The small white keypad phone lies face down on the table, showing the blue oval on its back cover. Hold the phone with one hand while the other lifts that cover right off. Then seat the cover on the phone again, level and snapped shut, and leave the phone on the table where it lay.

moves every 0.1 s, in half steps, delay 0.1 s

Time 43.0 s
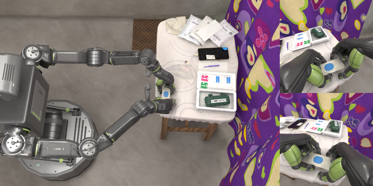C568 R519905402507583555599500487038t515510625i515583626m506544574r490540566l479539559e430871331 L519904412494588454401500513020t516473623i514421624m506456564r490459557l479460552e428887454

Lm500499498r499499499l500499499
hold
hold
R502504499t499505500i500495500 Lr500498499l500499499
R502502499t499504500
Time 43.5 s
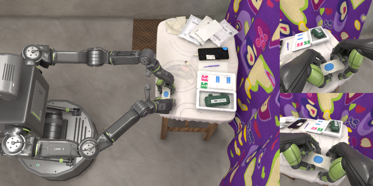C568 R519905402507583555599500487038t515510625i515583626m506544574r490540566l479539559e430870332 L519904412494588454401500513020t516473623i514421624m506455562r490458557l478459551e428886454

R502502499t500504500
Rt500504500i500495500
Ri500495500
Rt499504500i500495500
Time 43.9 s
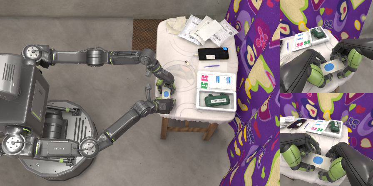C568 R520905402507584554599500487033t516513625i515578626m506544574r490540566l479539559e430870332 L519904412494588454401500513020t516473623i514421624m506455562r490457556l478458550e428887454

Rt499504500i500494500
Rt499504500i500494500 Lt504458480
Rt499505500i500494500
Rt499505500i500499500
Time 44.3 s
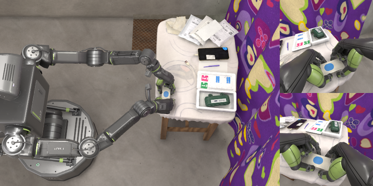C568 R520905402507584554599500487028t516515625i515573626m506544574r490540566l479539559e430870332 L519904412494588454401500513020t515473623i514421624m506455562r490457556l478458550e428887454

R497506499t499510499i501490498 L498494501
R497512499t501530492i504470490m500500498r500500498l500500498 L498490501
R497516499t503547481i507454477m500500497r500500497 L499488498
R499518498t504553476i509451472m500500497l500500497 L500488500
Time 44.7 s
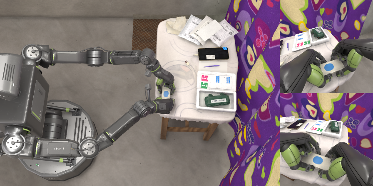C568 R520905402508583555599500487025t518517625i516571625m506544573r490540565l479539559e430871332 L519903412494588454401500513020t514473623i514420624m506455562r490457556l478458550e429886454

R499520498t503553476i508451472m500500497r500500497 L500488500
R498522497m500500497r500500497l501501498 L500486500
R498524497t503550476m500500497l501501498 L500486500
R500526496t503550476m500500497r500500497l501501498 L500484500t507461481i510558473
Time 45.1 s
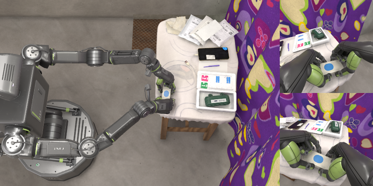C568 R520906403508583555599499487023t519520624i516573624m506544569r490540561l479540556e430871332 L519902412493589454401499513019t513471623i514419624m506455562r490457556l478458550e429885454

hold
Rm500500497r500501497l500500498
hold
Rm500500497r500501498l500500498
L497486499
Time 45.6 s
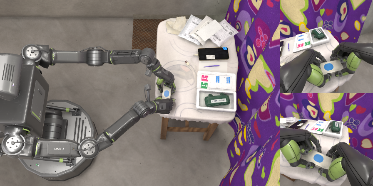C568 R520906403508583555599499488022t519521624i516574624m506544564r490541557l479541552e430871332 L519901412493589454401499513019t513470623i514418624m506455562r490457556l478458550e429885454

R499526494 L497484499
R499528494m500501499r499501499l500501499 L497482499
R499530494 L499478498
L499478498
L500492500
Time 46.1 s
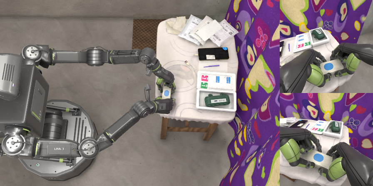C568 R519906403508583555599498488023t520522624i516574624m506545563r490542556l478541551e430871332 L519899412494589454401500513019t513471623i514418624m506455562r490457556l478458550e429884454

hold
R500530496 L501496497
hold
R499528494t501546479i507449476r500501499 L503496501t508464483i509555479
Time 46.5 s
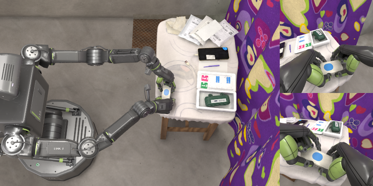C568 R520906403508583555599498488023t520522624i516574624m506545563r490542556l478542551e430871332 L519898412494589454401500513019t512471623i514418624m506455562r490457556l478458550e429884454

R499516494t501542482i507452479 L504494516497500499500t507468486i508552482
R499502494t500540484i506454481 L505488534495500498500t507471488i508549484
R500500496t500538485i505456483 L507484549489500501500t504473489i507547486
Rt501536486i506457484 L506480561483500503500t502473489i507545487
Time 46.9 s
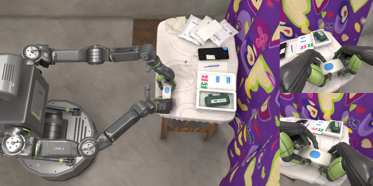C568 R520906402508583554599499487023t518522624i515575624m506545563r490543556l478542551e430870332 L520897417494587452401500513020t517472623i513420624m506455562r490457556l478458550e430882457

Rt502535487i506458485 L506478563480500502500
Rt502534488i505459485 L506476561480500502500
R497502495 L505480545483500503500i502539487
Rt502533488i506460485 L503484530488500502500t506466488i501537487
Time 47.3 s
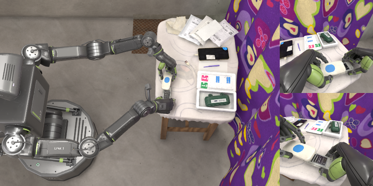C568 R520905402508584554599499487023t518521624i515574625m506545563r490543556l478542551e430870332 L522892430492579439401500513023t513478624i519425625m506455562r490457556l478458550e430877462

R496502497 L501490513i502536487
Rt502534489i505461486 Lt505466488i506535488
L497498499
hold
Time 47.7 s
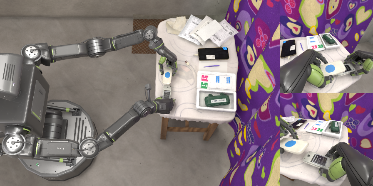C568 R520905402508584554599499487024t518520624i514574625m506545563r490543556l478542551e430870332 L522890433491576436401500513023t516478624i515425625m506455562r490457556l478458550e430875462

Rt502527492i505471491 Lt502469490i506532490
R496498497t501510498i502490498 Lt501474492i505527492
R496492497t500500499i500502500 Lt500478494i503524494
Rt500498500i500504500 Lt501480495i501522495
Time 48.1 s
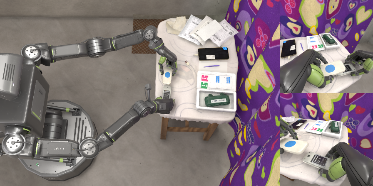C568 R520905402508584554599500487025t518519624i515573625m506545563r490543556l478542551e431870332 L522891433491577436401500513023t515479624i517425625m506455562r490457556l478458550e430875462

Rt500496500i500505500 Lt501482496i501520496
Rt498484500i500516500m500499505r500498504l500500503 Lt501483496i502518496
Rt498487500i500513500m500498507r500499504l500499503 Lt501484497i502517497
Rt498492500i501507500m500499509r500498507l501498506 Lt501484497i502516497
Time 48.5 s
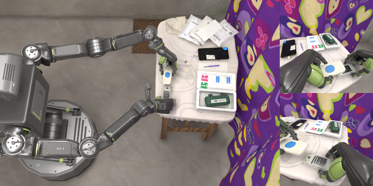C568 R520905402507584554599500487040t517510624i514585626m506544565r490542558l478541552e431870332 L522891433491577436401500513024t515480624i515425625m506455562r490457556l478458550e430875462

R498496497m500500506 Lt501485497
R496496489t499501500m500501504r500500504l500500503 Li501515497
R494496478i500499500r500500502l500500502
R494496473m500500502r500500502l500500502 Lt501485497
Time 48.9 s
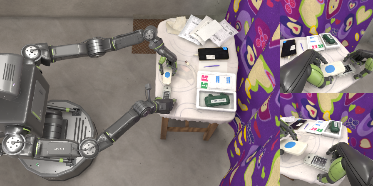C568 R519904401507584554599500487045t515505624i515588625m506544573r490541564l478540557e430870329 L522891433491577436401500513025t515480624i515426625m506455562r490457556l478458550e430875462

R493496476m500500501
R496496484r500500502 Lt501486497
Rl501499501 Li502514497
hold
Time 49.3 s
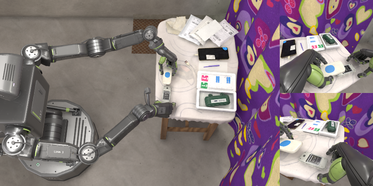C568 R519904396507584554599500487045t515506624i515587625m506544574r490541566l478540559e430871326 L522891433491577436401500513025t515480624i514426625m506455562r490457556l478458550e430875462

hold
hold
L495504480504500500500
L494512460506498499500
L494520444508498498500
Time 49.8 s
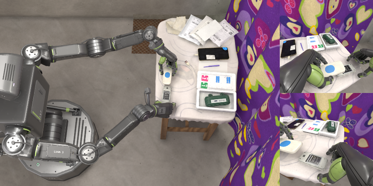C568 R519904397507584554599500487045t515506624i515587625m506544574r490541566l479539560e430871326 L522892431491578438401500513025t515480624i515426625m506455562r490457556l478458550e430878461

L493524438511498499500
L492528436511498499500
L493528438510500497500
L493524451508500498500
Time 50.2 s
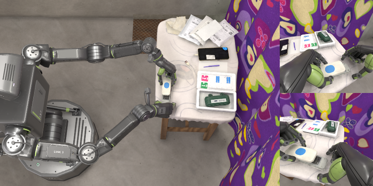C568 R519904397507584554599500487045t515506624i515587625m506544574r490541566l479539560e430871326 L521898418494582444401500512025t515480624i515426625m506455562r490457556l478458550e429885456

L495516466504498500500
L496508484
L497500495
hold
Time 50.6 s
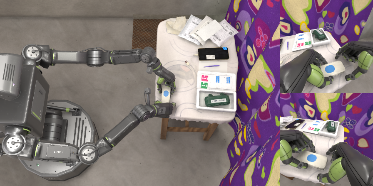C568 R519904397507584554599500487045t515506624i515587625m506544574r490541566l479539560e430871326 L520902412494584446401500511025t515480624i515426625m506455562r490457556l478458550e428887454

hold
L498500501496504493500
L498502501492508486500
L497504502493506483500
L497502502497502486500
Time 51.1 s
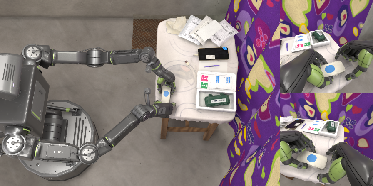C568 R519904397507584554599500487045t515506624i515587625m506544574r490541566l479539560e430871326 L520902412498582443401507514025t515480624i515426625m506455562r490457556l478458550e426890455

L500500500500500491500
L503498498
L503498496
L503498498
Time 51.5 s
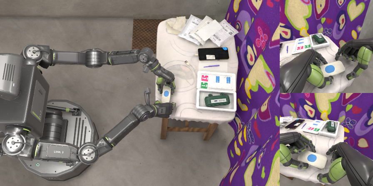C568 R519904397507584554599500487045t515506624i515587625m506544574r490541566l479539560e430871326 L521903412502582443402513515025t515480624i515426625m506455562r490457556l478458550e426891455

L503500498501500506500
L501500497501500513500
L501498497503500517500
L499500498503500514500
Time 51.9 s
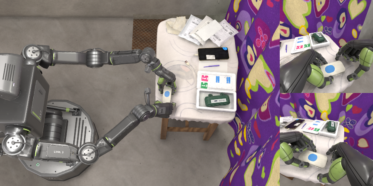C568 R519904397507584554599500487045t515506624i515587625m506544574r490541566l479539560e430871326 L522903412496582443401506515025t515480624i515426625m506455562r490457556l478458550e428887453

L497498499502500508500
Lt500485497
hold
hold
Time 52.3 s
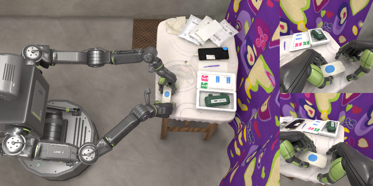C568 R519904397507584554599500487045t515506624i515587625m506544574r490541566l479539560e430871326 L522903412492583444401500515025t515480624i515426625m506455562r490457556l478458550e429885453

Lt500492499i501507499
Lt501500500i500501500
Lt501502500i500498500
Lt501504500i500496500
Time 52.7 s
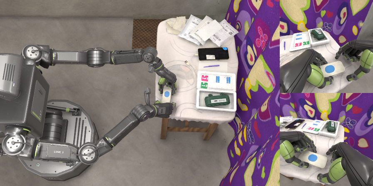C568 R519904397507584554599500487045t515506624i515587625m506544574r490541566l479539560e430871326 L522903412492583444401500515027t515482624i515424625m506455562r490457556l478458550e429885453

Lt500507500i500494500m500501503r500501502l500501501
Lm500501507r500504504l501502505
Lt500504500m500501509r500501505l500501504
Lt500501500m500501507r500501503l501502504
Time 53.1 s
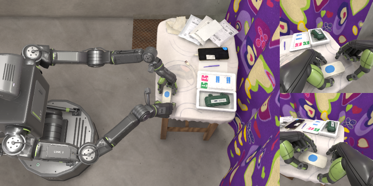C568 R519904397507584554599500487045t515506624i515587625m506544574r490541566l479539560e430871326 L522903412492583444401500515035t515488624i515419625m506456569r490460559l478460554e429885453

Lm500500505r500499504l500501504
Ll501501504
Lr500499503l500500504
Lm500500501r500500502l501500502
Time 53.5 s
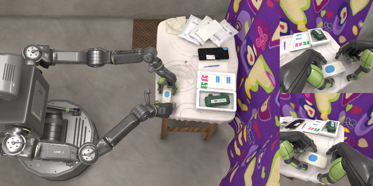C568 R519904397507584554599500487045t515506624i515587625m506544574r490541566l479539560e430871326 L522904412492583444401500515036t515488624i515418625m506456573r490458564l478461559e429885453

Ll500500501
Lr500501501
Lr500501501
L499488498t500488500i500512500r500501501
L499470498
L496466497503500501500t500489500i500512500
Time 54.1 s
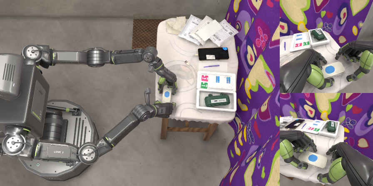C568 R519904397507584554599500487045t515506624i515587625m506544574r490541566l479539560e430871326 L522901412492582444401500515023t515480624i515427625m506457574r490460566l478461560e430884453

L494478494509500500500t500490500i501512500
L492490491515500498500t500491500i500505500
L491494489514500497500t500495500i500506500
L493494492511500499500t500496500i500503500
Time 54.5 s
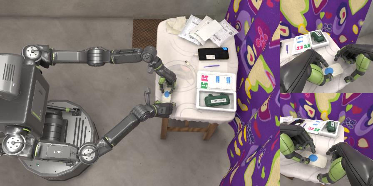C568 R519904397507584554599500487045t515506624i515587625m506544574r490541566l479539560e430871326 L521898410493587451401500515009t515470624i515436625m506457574r490460566l478461560e430883452

L495498496t501496499i501506499
L499500498502500499500t502482494i503519493m500500498r500500498l501499498
L497504499t500494498i501507498m500499500r499500500l501500500
L497506499t501488496i502512496m500500497r500500498l500500498
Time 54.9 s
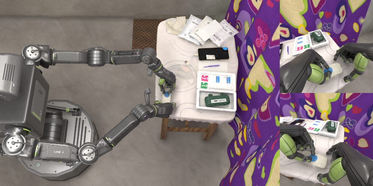C568 R519904397507584554599500487045t515506624i515587625m506544574r490541566l479539560e430871326 L521899410493588454401500515000t516460622i517448622m506457573r490460565l479461558e430883452

L497510499t499508503i498490504m500500501r500500501l500500501
L497512499i498491503r500500501l500500501
L499512498
L499514498m500500501
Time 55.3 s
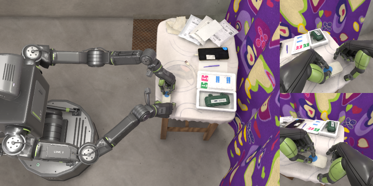C568 R519904397507584554599500487045t515506624i515587625m506544574r490541566l479539560e430871326 L521901410494588453401501515000t516465624i516442625m506456574r490460566l479461559e430884452

L497522499t499504501i499496501
L497528499t499505501i499495501
R500500500 L497534499i499494501
L497538499t498506501
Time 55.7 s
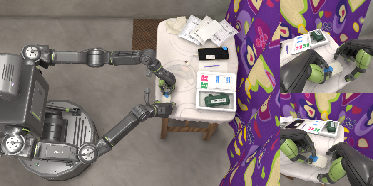C568 R518904397507584554599500487045t515506624i515587625m506544574r490541566l479539560e430871326 L521901410495588453401502515001t517465624i516441625m506456574r490460566l479461560e430884452

L496540497t497506501i499494501
L496542497t496506501i499494501
Lt495507502i498493502
Lt496505501i499496501
Lt497495499i500505499m500500498r500500499l500500499
Lt499487496i502513495m500500497r500500497l501500497
L496544497t499485496i502514495m500500497
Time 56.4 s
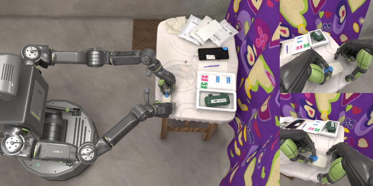C568 R518904397507584554599500487045t515506624i515587625m506544574r490541566l479539560e430871326 L521902410495588452401502515002t518466623i516441625m506456573r490460565l478461559e430885452

L496546497t499487496m500500497r500500497
L498544497t496493498i500504499m500500497r500500497l501500497
L498548497t496496499i500501500m500500497
L498550497t495499500i499498501m500500497r500500497
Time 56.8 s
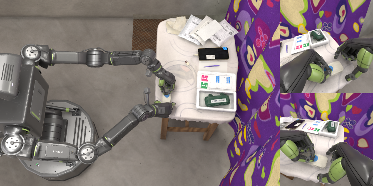C568 R518903397508584554599500487045t515506624i515587625m506544574r490541566l479539560e430871326 L521902411495588452401503515000t521460622i517450622m506456570r490460561l479461556e429885452

Lt495501501i499496502m500500497r500499497l500500498
Lt495502501i499494502m500500497l500499498
Lt495504502i499493503l500499499
L504502500500500500500m500500501r500499501
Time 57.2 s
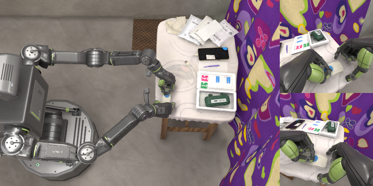C568 R518903397508584554599500487045t515506624i515587625m506544574r490541566l479539560e430871326 L521902411495588452401503515000t521460622i517450621m507456566r490459558l479460553e429885452

Ll500500501
Lm500500502r500499502l500500502
R497496499 L496510497
Lm500500501
